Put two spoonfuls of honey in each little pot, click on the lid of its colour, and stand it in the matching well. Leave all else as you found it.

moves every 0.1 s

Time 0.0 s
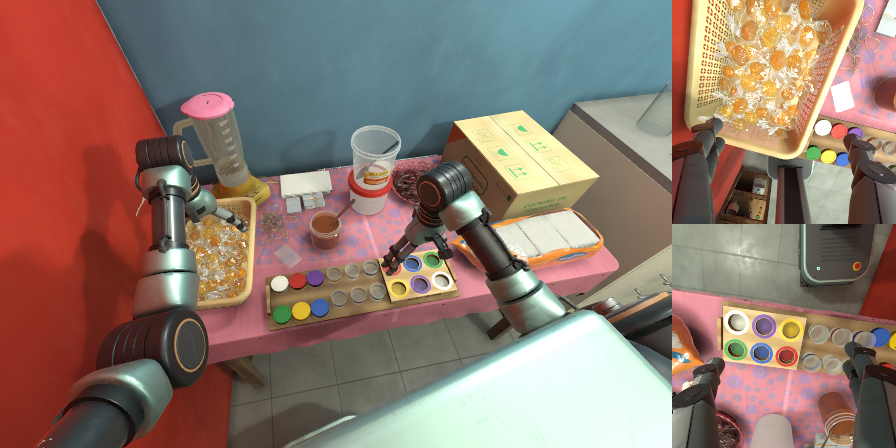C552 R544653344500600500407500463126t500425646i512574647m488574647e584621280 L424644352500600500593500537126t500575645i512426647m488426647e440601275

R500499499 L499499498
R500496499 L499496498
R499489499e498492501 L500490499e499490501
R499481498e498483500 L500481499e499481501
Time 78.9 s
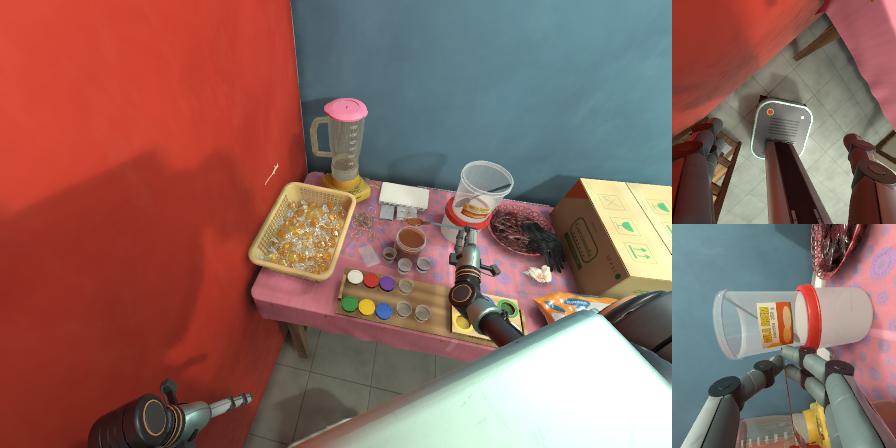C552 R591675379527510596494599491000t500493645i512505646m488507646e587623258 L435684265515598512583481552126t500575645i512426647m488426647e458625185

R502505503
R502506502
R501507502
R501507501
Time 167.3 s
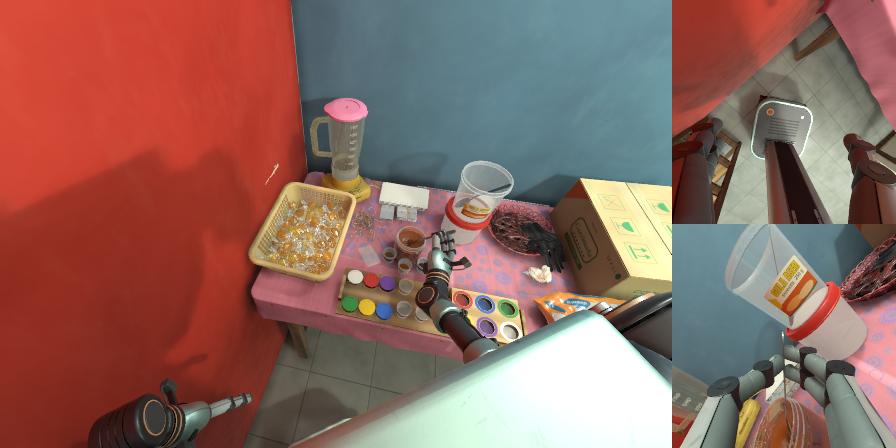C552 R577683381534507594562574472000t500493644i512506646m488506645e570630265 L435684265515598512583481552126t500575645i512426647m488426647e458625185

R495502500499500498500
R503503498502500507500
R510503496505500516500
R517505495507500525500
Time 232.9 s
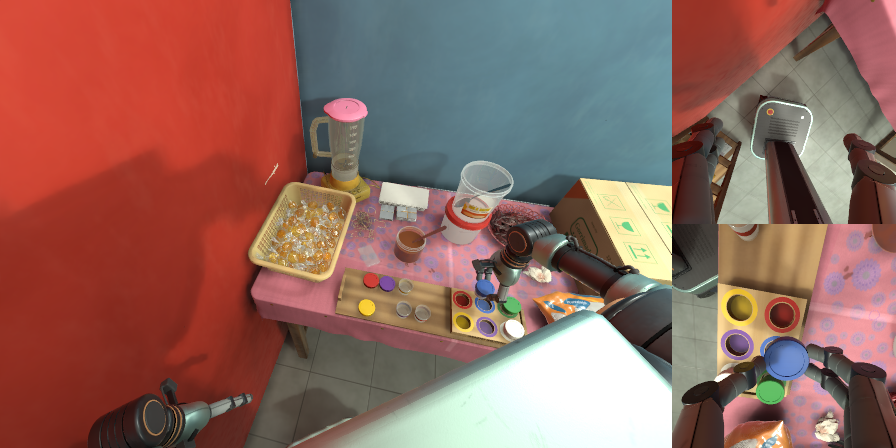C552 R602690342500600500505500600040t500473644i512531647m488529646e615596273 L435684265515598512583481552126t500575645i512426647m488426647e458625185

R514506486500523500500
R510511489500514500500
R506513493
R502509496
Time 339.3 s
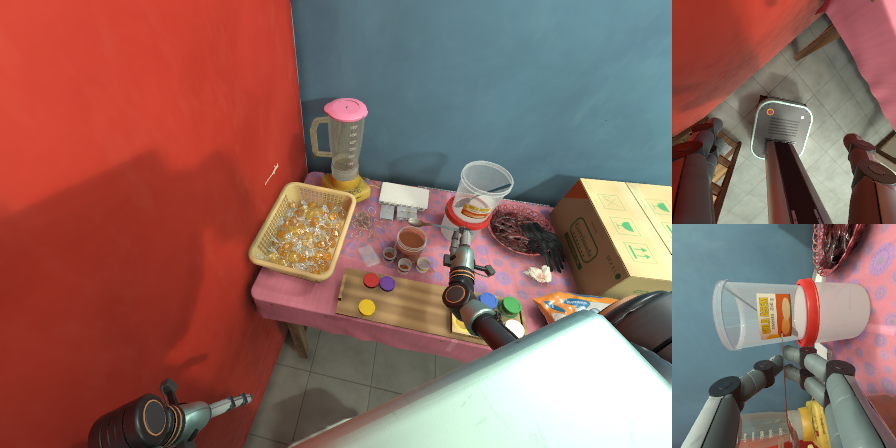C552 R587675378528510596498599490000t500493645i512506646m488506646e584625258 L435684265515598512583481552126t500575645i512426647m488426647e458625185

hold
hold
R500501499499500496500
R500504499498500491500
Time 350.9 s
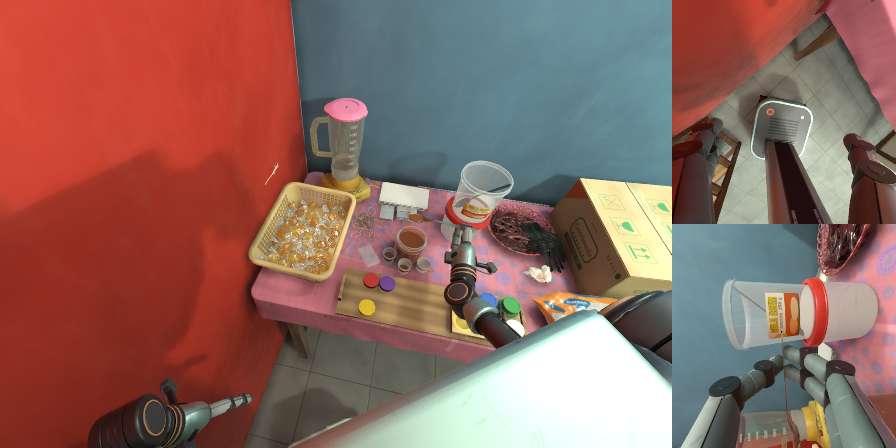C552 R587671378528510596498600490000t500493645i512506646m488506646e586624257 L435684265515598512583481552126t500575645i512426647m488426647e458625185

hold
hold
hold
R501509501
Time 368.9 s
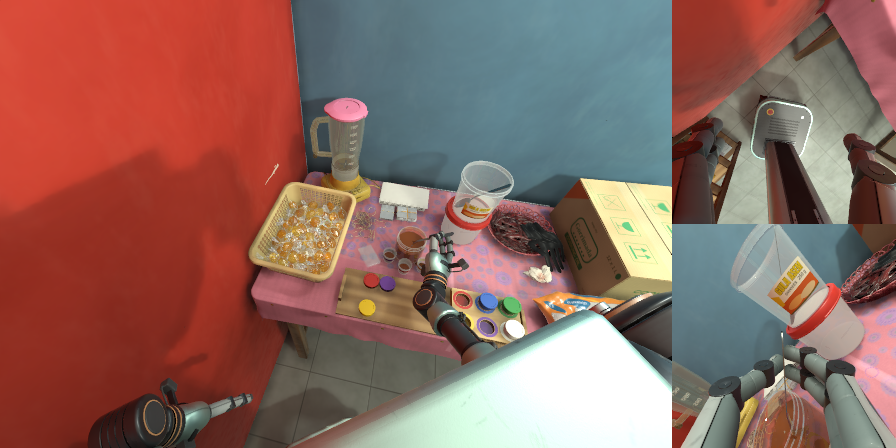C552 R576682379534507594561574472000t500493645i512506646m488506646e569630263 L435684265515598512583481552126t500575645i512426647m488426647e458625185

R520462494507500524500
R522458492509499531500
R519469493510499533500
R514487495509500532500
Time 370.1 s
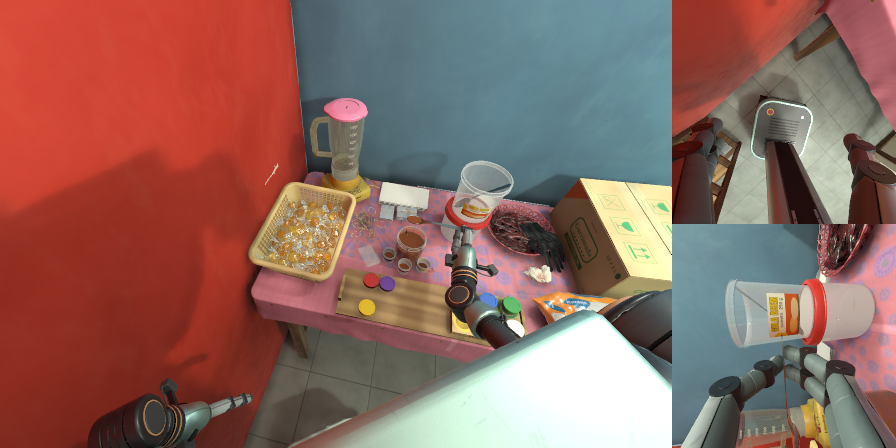C552 R587671376527510596499599490000t500493645i512506646m488506646e587623255 L435684265515598512583481552126t500575645i512426647m488426647e458625185

hold
hold
R499499499500500501500
hold
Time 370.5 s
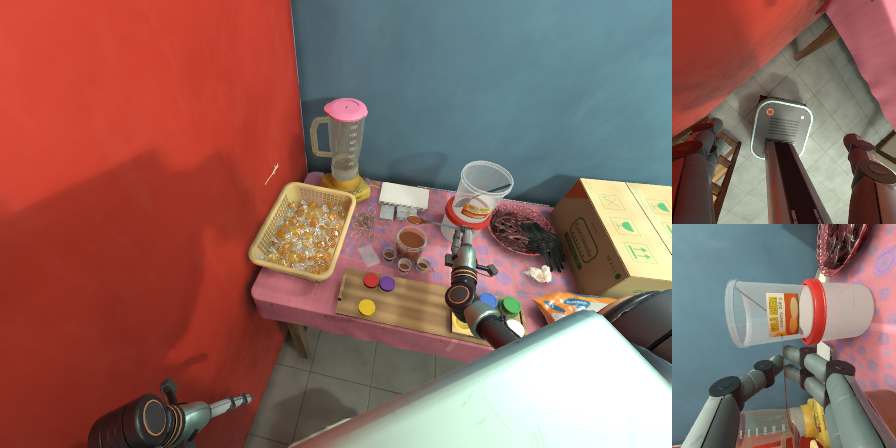C552 R587671376527510596498599490000t500493645i512506646m488506646e587623255 L435684265515598512583481552126t500575645i512426647m488426647e458625185

hold
R500499499
hold
hold
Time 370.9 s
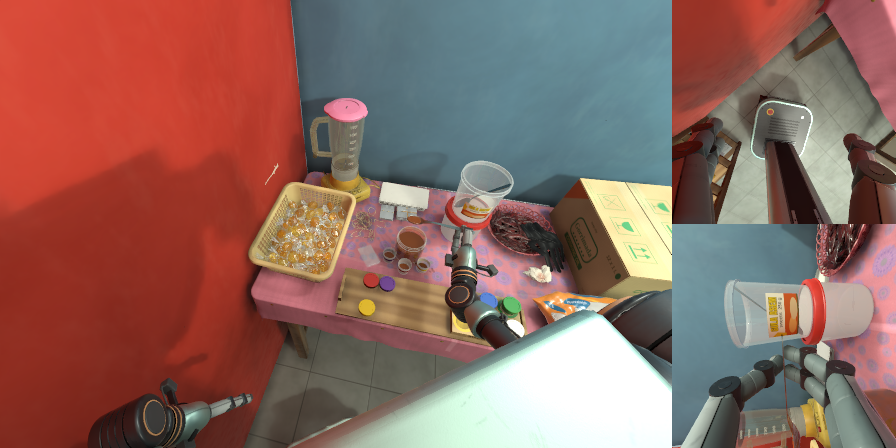C552 R587671376527510596498599490000t500493645i512506646m488506646e587623255 L435684265515598512583481552126t500575645i512426647m488426647e458625185

hold
hold
hold
R499509501
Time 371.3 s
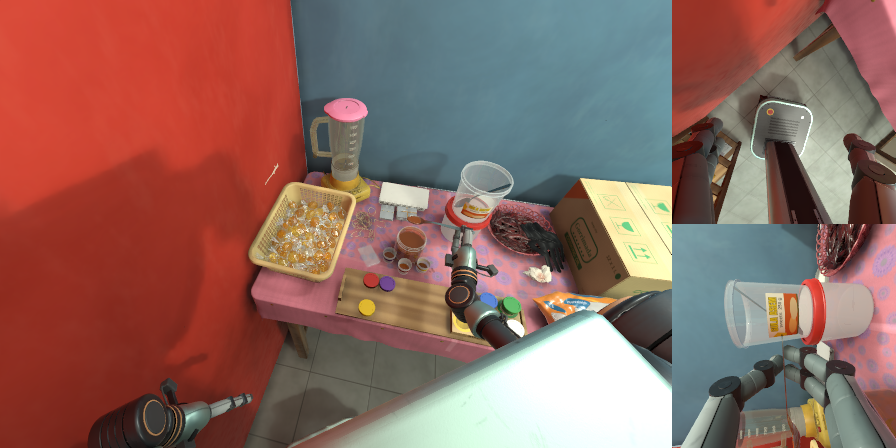C552 R587671376527510596498599490000t500493645i512506646m488506646e587623255 L435684265515598512583481552126t500575645i512426647m488426647e458625185

R498519503
R496523505
R496521506
R497520503
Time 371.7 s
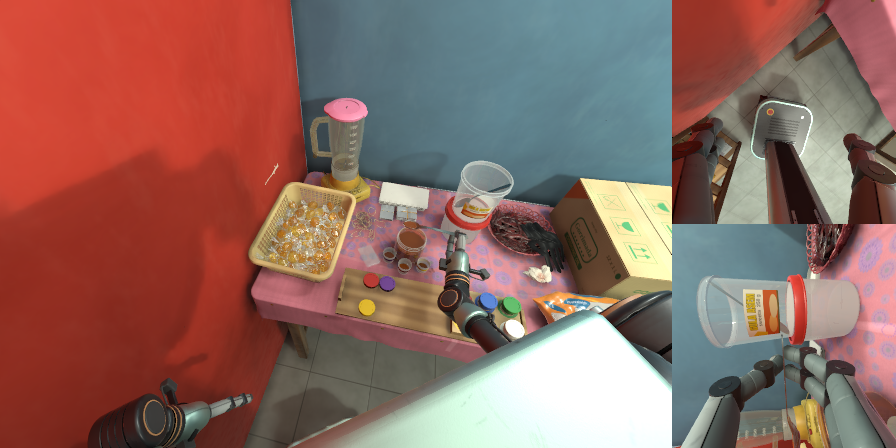C552 R586681379527510596498599490000t500493645i512506646m488506646e581626260 L435684265515598512583481552126t500575645i512426647m488426647e458625185

R500518498
R507512487500501499500
R515504476500501498500
R524503461499500497500
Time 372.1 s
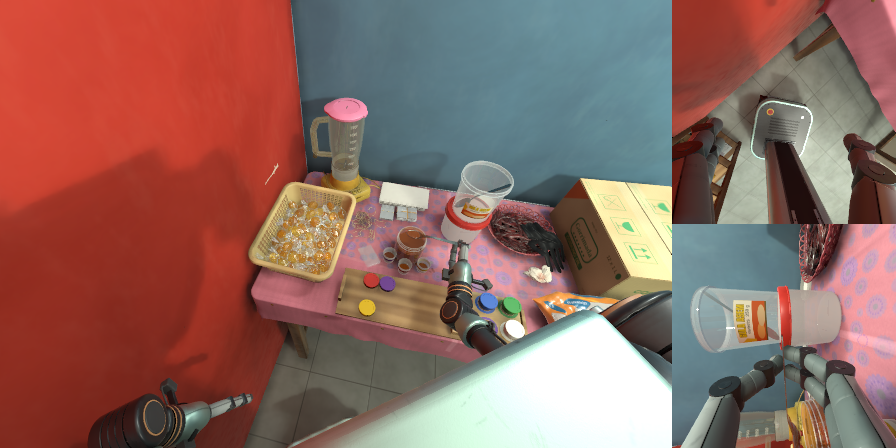C552 R590686372528510596500599490000t500493645i512506646m488506646e580627259 L435684265515598512583481552126t500575645i512426647m488426647e458625185

R529501454498500495500
R521493464497500489500
R509483482496500482500
R496477496493500473500
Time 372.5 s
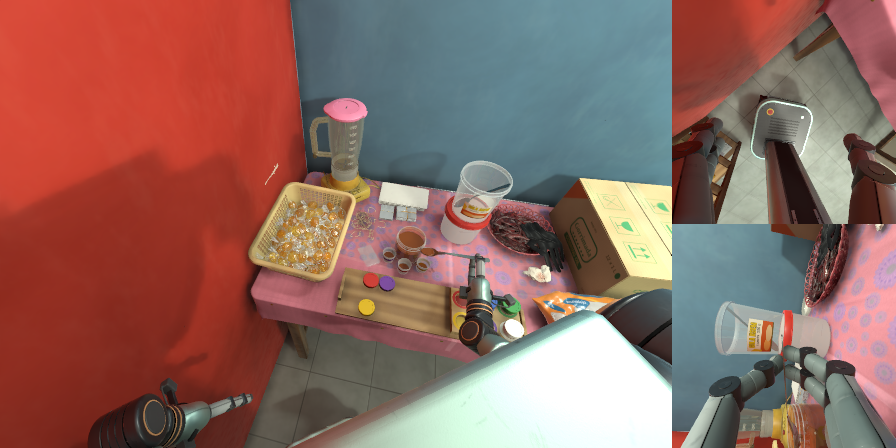C552 R597682360529510595519597484000t500493645i512506646m488506646e588622249 L434684265515598513583481552126t500575645i512426647m488426647e458625185

R487475502491500466500
R479474506489500462500
R473477507489500462500
R468480508490500462500
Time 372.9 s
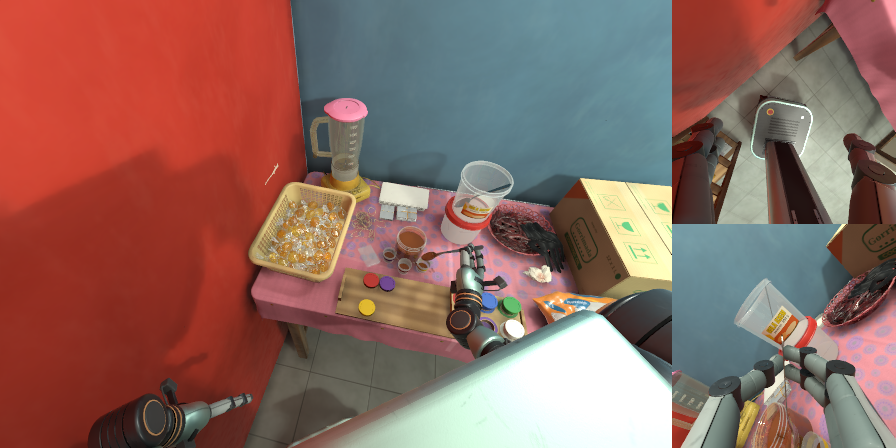C552 R588672362534507594565570471000t500493645i512506646m488506646e588622245 L435684265515598512583481552126t500575645i512426647m488426647e458625185

R466483509491500464500
R468487509492500470500
R474490507493499477500
R482491504496499484500
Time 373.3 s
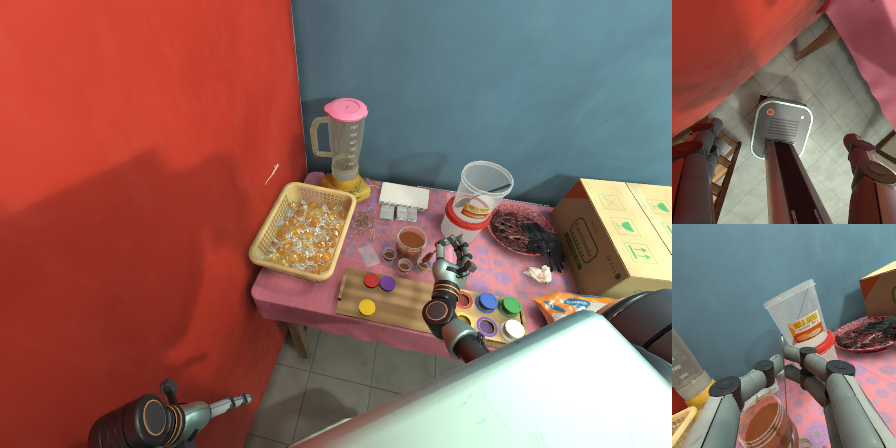C552 R576667366536504593587536465000t500493645i512506646m488506646e578627246 L435684265515598512583481552126t500575645i512426647m488426647e458625185

R489491502498500490500
R492490502498500493500
R493490502498500494500
R492491501498500494500
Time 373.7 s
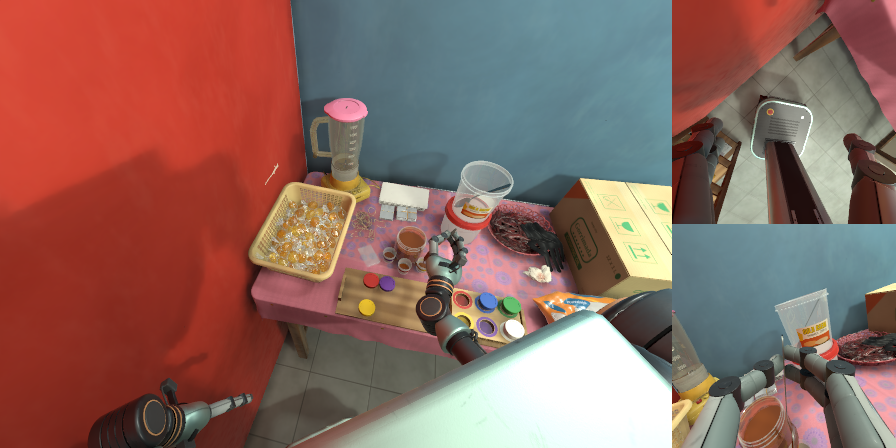C552 R572664367537503593590525464000t500493645i512506646m488506646e576627246 L435684265515598512583481552126t500575645i512426647m488426647e458625185

R492491501499500494500
R492491501499500494500
R492491502498500493500
R492491502498500493500
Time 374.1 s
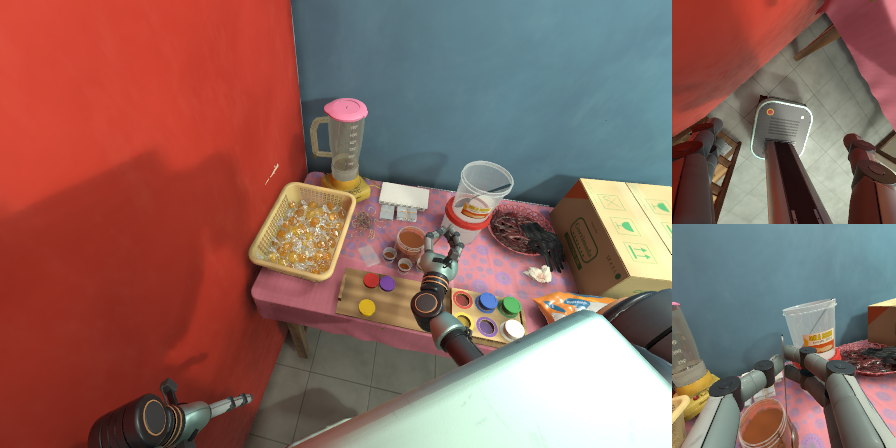C552 R569660368537502593592516463000t500493645i512506646m488506646e574628245 L435684265515598512583481552126t500575645i512426647m488426647e458625185

R492492501499499494500
R495493500
R498495500499500499500
R500496500
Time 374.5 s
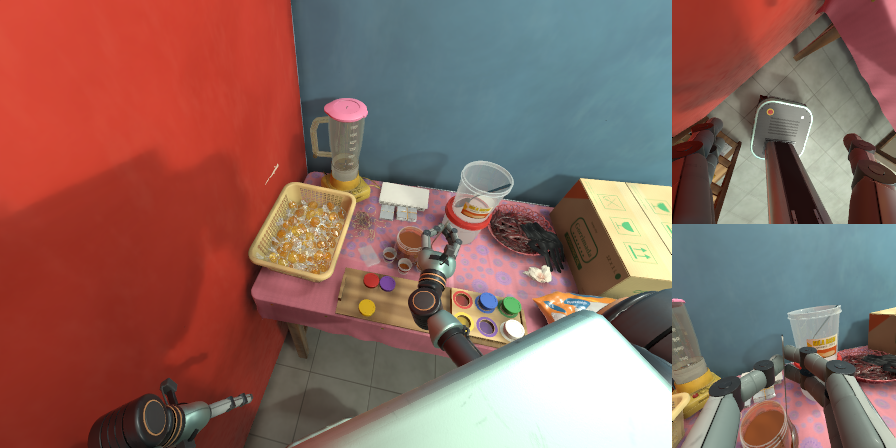C552 R567658368537501593592511464000t500493645i512506646m488506646e573628245 L435684265515598512583481552126t500575645i512426647m488426647e458625185

R500497499500500500500
R500498499
hold
hold
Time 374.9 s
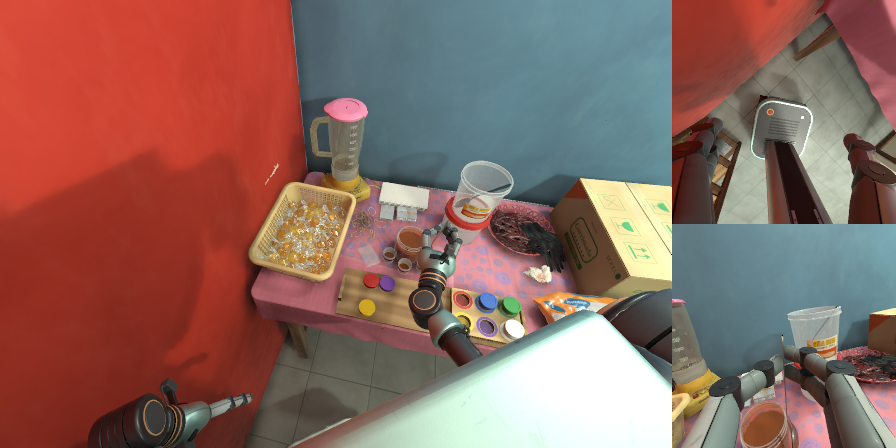C552 R567658368536501593592511464000t500493645i512506646m488506646e573628245 L435684265515598512583481552126t500575645i512426647m488426647e458625185

hold
hold
hold
hold
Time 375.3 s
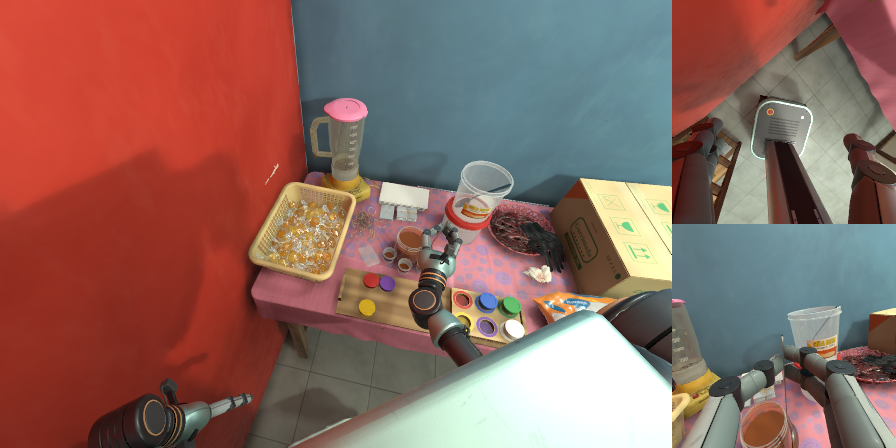C552 R567658368536501593592511464000t500493645i512506646m488506646e573628245 L435684265515598512583481552126t500575645i512426647m488426647e458625185

hold
hold
hold
hold
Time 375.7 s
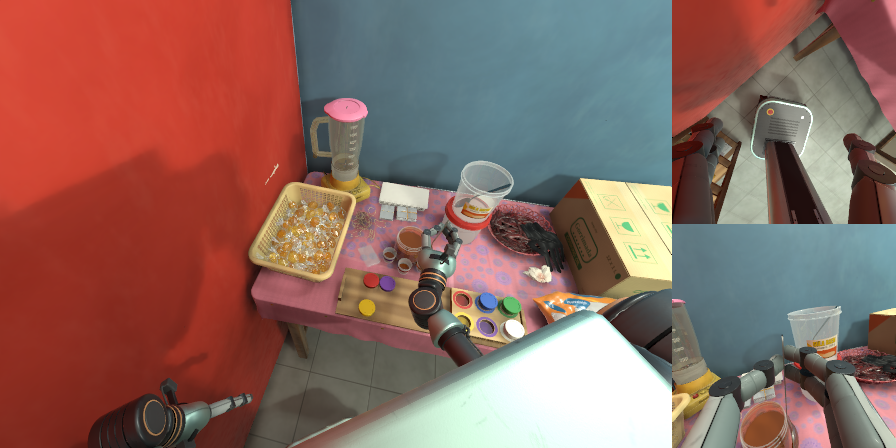C552 R567658368536501593592511464000t500493645i512506646m488506646e573628245 L435684265515598512583481552126t500575645i512426647m488426647e458625185

hold
hold
hold
hold
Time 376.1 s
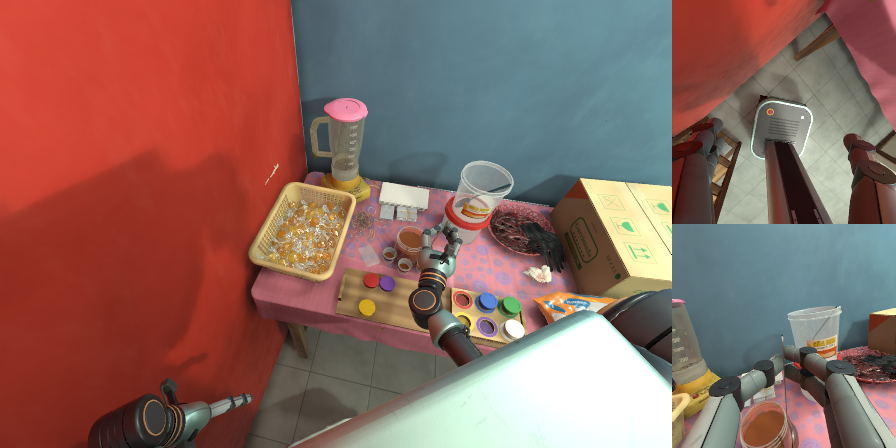C552 R567658368536501593592511464000t500493645i512506646m488506646e573628245 L435684265515598512583481552126t500575645i512426647m488426647e458625185

hold
R507495502498500505500
R514493503497499510500
R522496499500499517500
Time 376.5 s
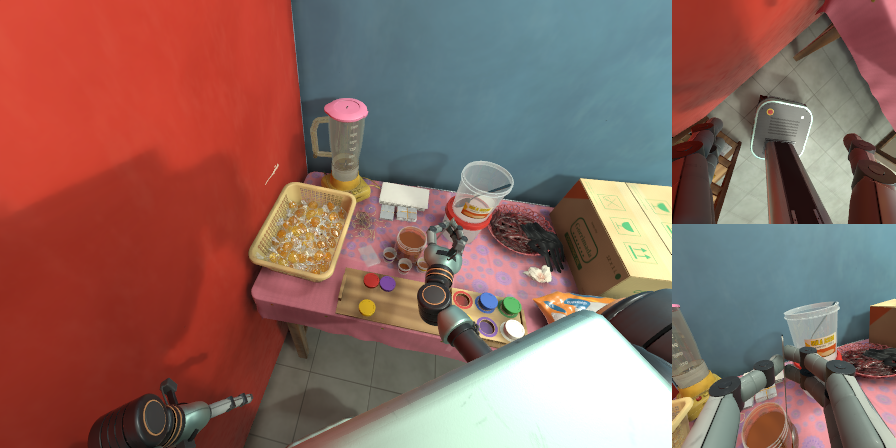C552 R571656369535507593591520464000t500493645i512506646m488506646e578627245 L435684265515598512583481552126t500575645i512426647m488426647e458625185

R530502493505500523500
R536509489508500528500
R539515488509500532500
R536520489509500533500
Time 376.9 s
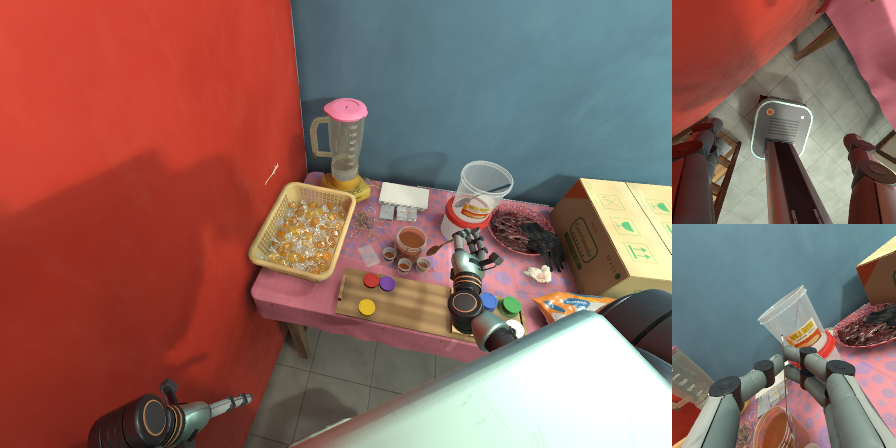C552 R586661365531511594574559469000t500493645i512506646m488506646e593619245 L435684265515598512583481552126t500575645i512426647m488426647e458625185

R533523490509501533500
R528526491509501531500
R523528492509500530500
R519530493509500531500
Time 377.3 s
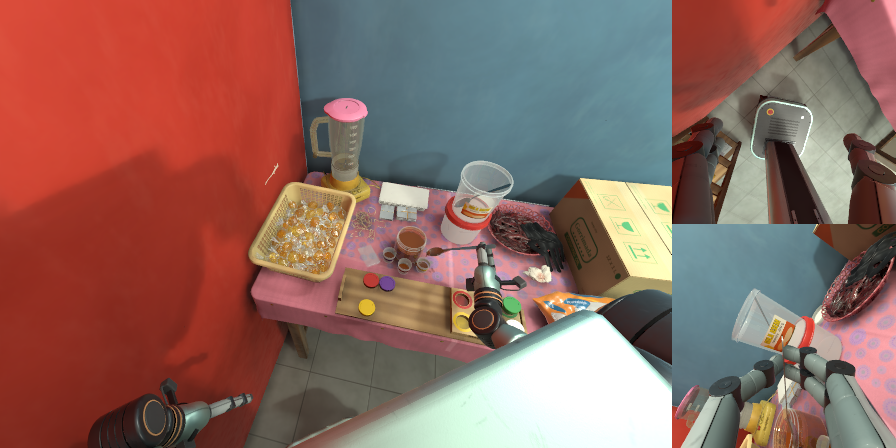C552 R597672362527511596545586477000t500493645i512506646m488506646e598616246 L435684265515598512583481552126t500575645i512426647m488426647e458625185

R514530495508501530500
R510530497508501528500
R506526498507500524500
R503520498505500520500
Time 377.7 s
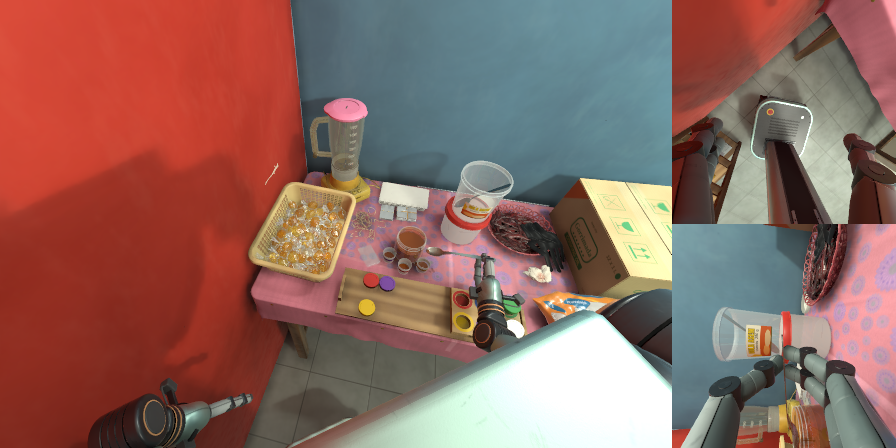C552 R602685361522510597506599489000t500493645i512506646m488506646e592620250 L435684265515598512583481552126t500575645i512426647m488426647e458625185

R501515499504500516500
R494510507503500511500
R478503529
R467495544499500497500
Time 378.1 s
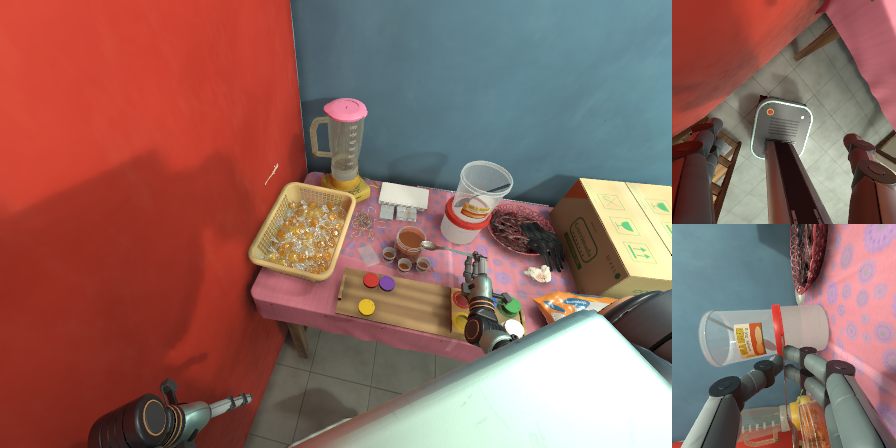C552 R596688369521509597493599492000t500493645i512506646m488506646e586624256 L434684265515598513583481552126t500575645i512426647m488426647e458625185

R468486541496500487500
R476480526493500479500
R484477512492500473500
R489477504491500469500
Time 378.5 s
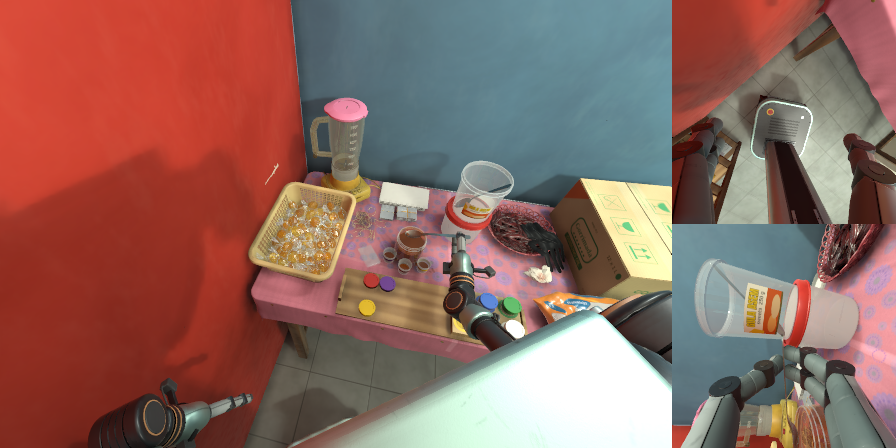C552 R587681378525511596525595482000t500493645i512506646m488506646e582626260 L435684265515598512583481552126t500575645i512426647m488426647e458625185

R492482501493499473500
R493491502496498483500
R493500504498496490500
R490505507498494490500
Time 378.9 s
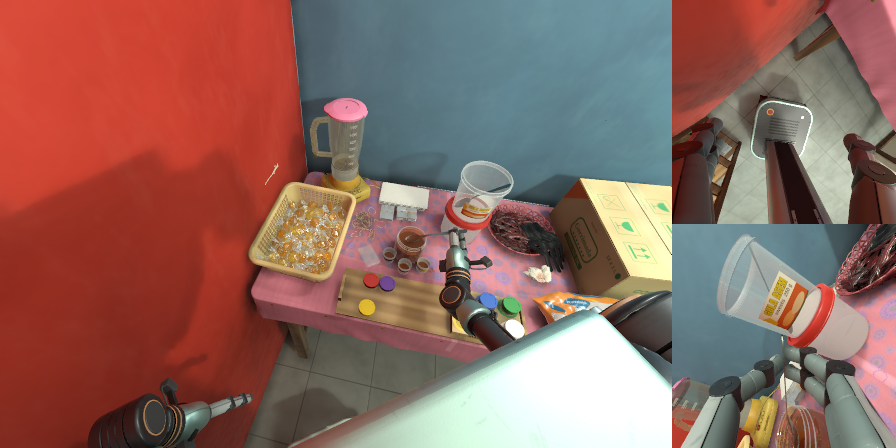C552 R584678380524512597547586478000t500493645i512506646m488506646e582626259 L435684265515598512583481552126t500575645i512426647m488426647e458625185

R488507510498492488500
R486509511498490487500
R486510511498488488500
R488511510499488492500
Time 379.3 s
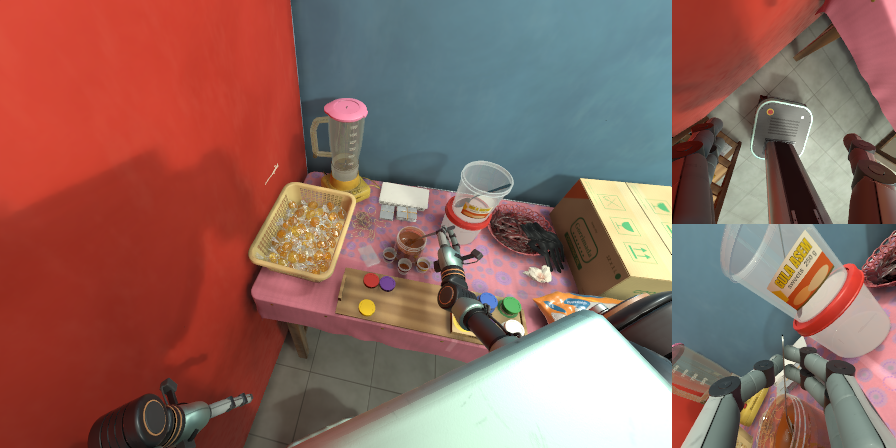C552 R578683385511511599564575485000t500493645i512506646m488506646e579627265 L435684265515598512583481552126t500575645i512426647m488426647e458625185

R492511508500489495500
R494508505500492497500
R496504502499494498500t500515492i500489495m500489495
R498501500t500501500i500499500m500499500
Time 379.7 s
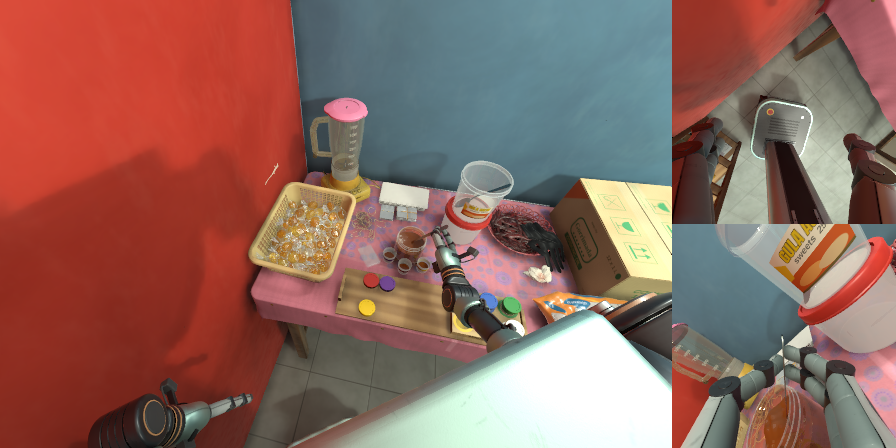C552 R576686387500511599568572491000t500493645i512506646m488506646e577626270 L435684265515598512583481552126t500575645i512426647m488426647e458625185

Rt500499500i500501500m500501500
Rt500498500i500502500m500502500
Rt500497499i500503499m500503499
Rt500493500i500507500m500507500
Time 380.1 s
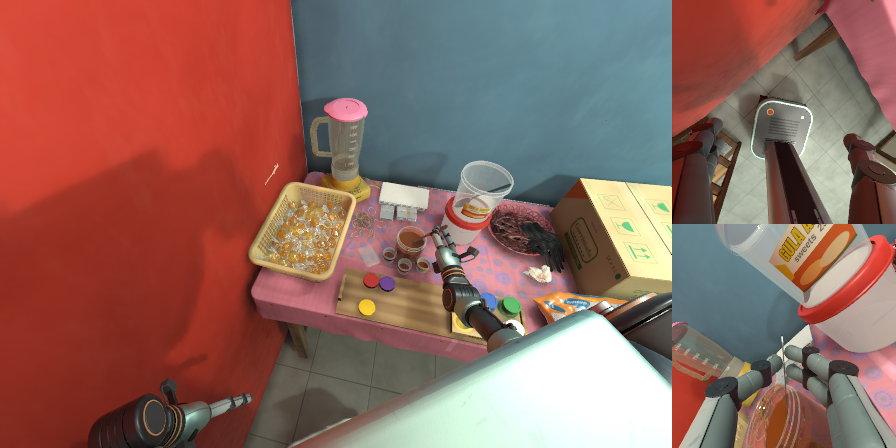C552 R576686387500512599568572491003t500489645i512509646m488509646e578626270 L435684265515598512583481552126t500575645i512426647m488426647e458625185

Rt500487500i500513500m500513500
hold
hold
hold
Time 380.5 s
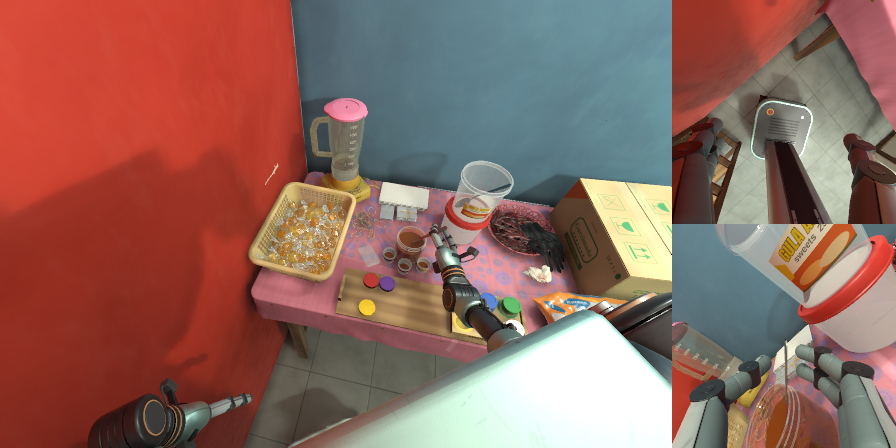C552 R576686387500512599568572491026t500477645i512521646m488521646e578626270 L435684265515598512583481552126t500575645i512426647m488426647e458625185

hold
hold
hold
R500498491
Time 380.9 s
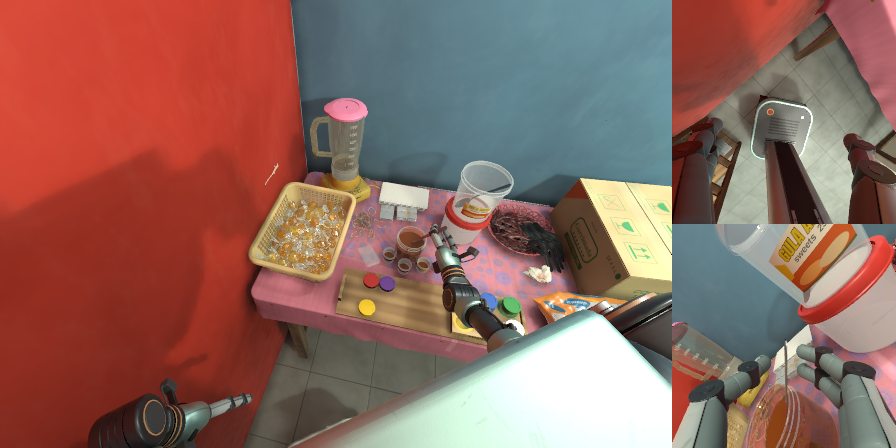C552 R576686387500512599568572491028t500477645i512522646m488522646e578626270 L435684265515598512583481552126t500575645i512426647m488426647e458625185

R499496482
R496492471499498498500
R492487463497495495500t500495500i500505500m500505500
R489487467493489490500t500487500i500514500m500513500
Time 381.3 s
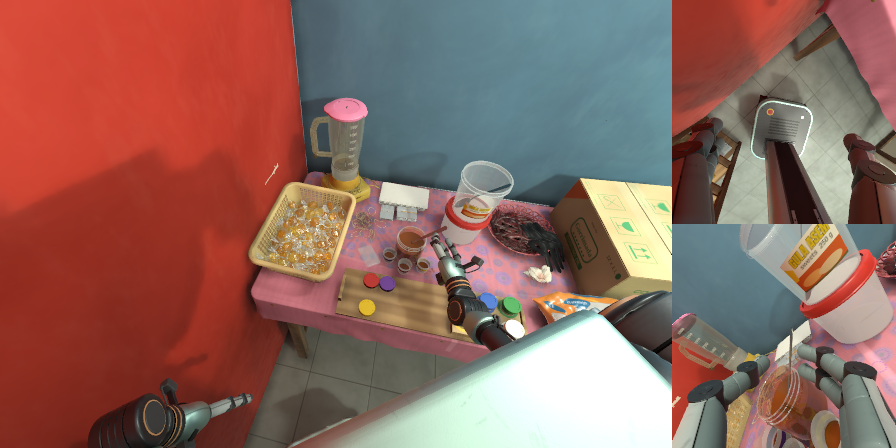C552 R574683375496516599572568492032t500474645i512524646m488524646e584625258 L435684265515598512583481552126t500575645i512426647m488426647e458625185

R486489477489484486500t500484500i500516500m500516500
R485494487488480482500
R485500492487479481500t500494500i500506500
R488502495490483484500
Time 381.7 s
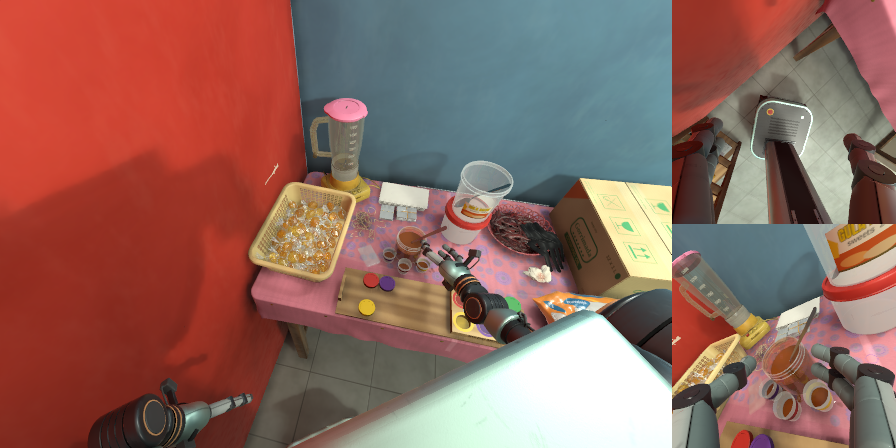C552 R567682369476536590588548504060t500461645i512538646m488538646e596618252 L435684265515598512583481552126t500575645i512426647m488426647e458625185

R490502495493488488500
R491502494494490491500
R491501494494490491500
R490503492493488488500
